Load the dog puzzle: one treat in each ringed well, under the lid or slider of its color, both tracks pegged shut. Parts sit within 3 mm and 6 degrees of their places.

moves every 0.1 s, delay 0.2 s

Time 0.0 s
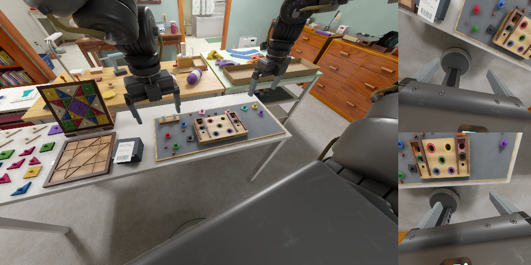C550 R563579369500600500591500542110e600495320 L467573324500600500591500543110e439480265 E475550

hold
B500500498
B500500492
B500500483
B500500473
R502500499 B500500464
L502500500 B500500456
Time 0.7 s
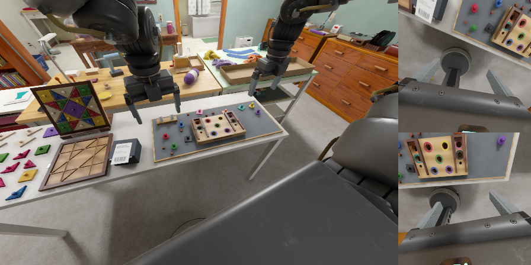C550 R563579369500600500591500542110e599495321 L467573324500600500591500542110e438480264 E475550

B500500450
R501500500 B500500443
B500500437
R501500499 B500500431
L501499500 B500500427
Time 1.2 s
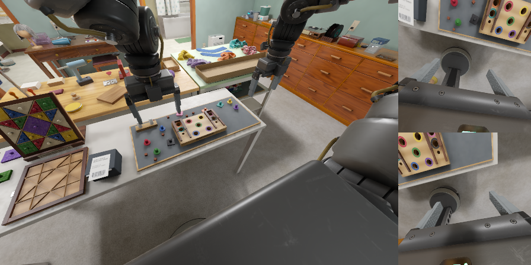C550 R563579369500600500591500542110e598495322 L467573324500600500591500542110e438480263 E475550

B500500422
B500500420
L500500499 B500500416
R500499499 B500500415
B500500414
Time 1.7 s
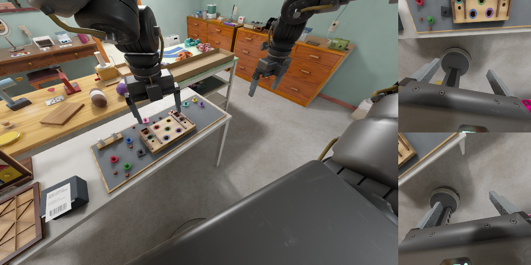C550 R563579368500600500591500542110e597495322 L467573324500600500591500542110e437480263 E475550

B500500415
B500500417
B500500420
B500500422
B500500426
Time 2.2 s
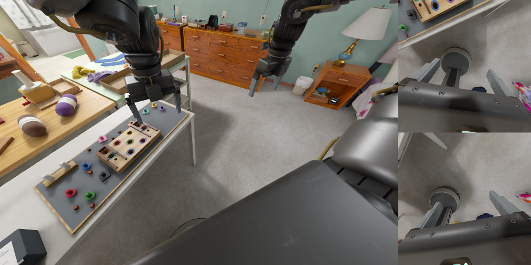C550 R563579368500600500591500542110e597495322 L467573324500600500591500542110e437480263 E475550

R500500500 B500500432
B500500436
B500500443
B500500450
R498499500 B500500458
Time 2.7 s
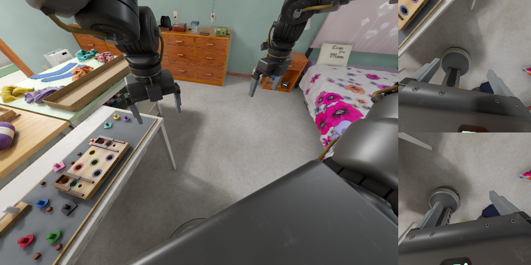C550 R563579369500600500591500542110e598495322 L467573324500600500591500542110e438480264 E475550

B500500466
L498500500 B500500474
B500500482
R498500500 L498500499
B504500498
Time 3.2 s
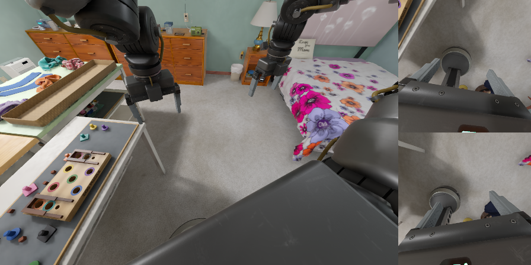C550 R563579369500600500591500542110e599495320 L467573324500600500591500542110e438480265 E475550

B513500500
B524500500
B535500500
B546500500
B555500500
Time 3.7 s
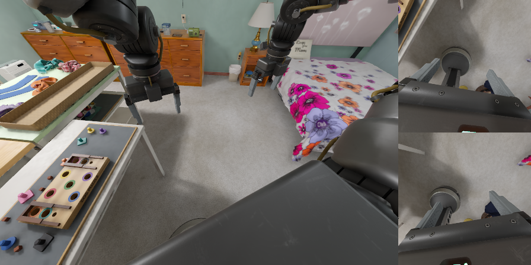C550 R563579369500600500591500542110e600495319 L467573324500600500591500543110e439480264 E475550

B561500500
B564500500
B567500499
B568500499
B567500499
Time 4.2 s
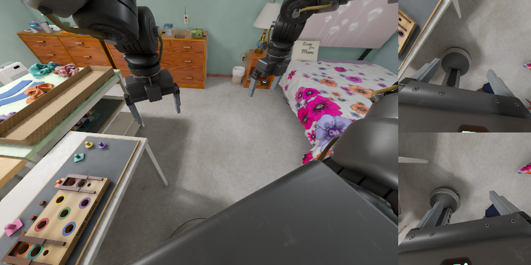C550 R563579369500600500591500542110e602495317 L467573324500600500591500543110e440480262 E475550

B561500500
B556500500
B547500500
B537500500
B527500500
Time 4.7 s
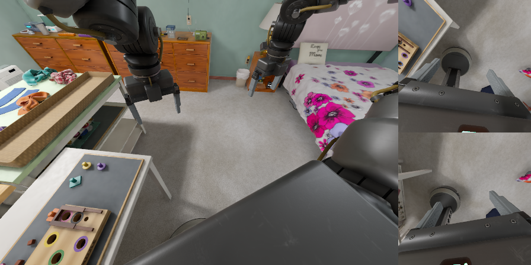C550 R563580369500600500591500542110e601495317 L467573324500600500591500542110e440480262 E475550

B515500500
B504500501
B500500507
B500500517
B500500528
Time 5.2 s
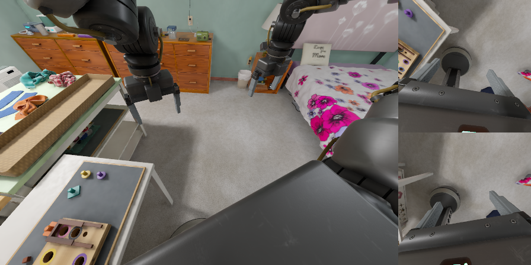C550 R563580369500600500591500542110e600495319 L467573324500600500591500542110e439480265 E475550

R496501503 B500500538
L497501501 B500500547
B500500554
L499499498 B500500561
L499499499 B500500568
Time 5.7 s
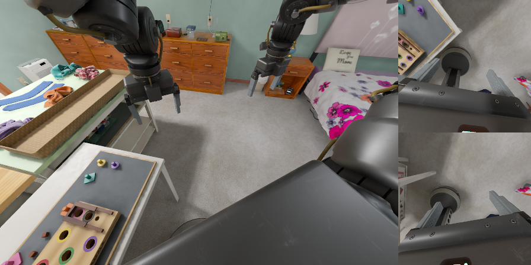C550 R563580369500600500591500542110e602495318 L467573324500600500591500543110e440480266 E475550

R499499500 B500500574
B500500577
R498499500 B500500581
B500500583
B500500583
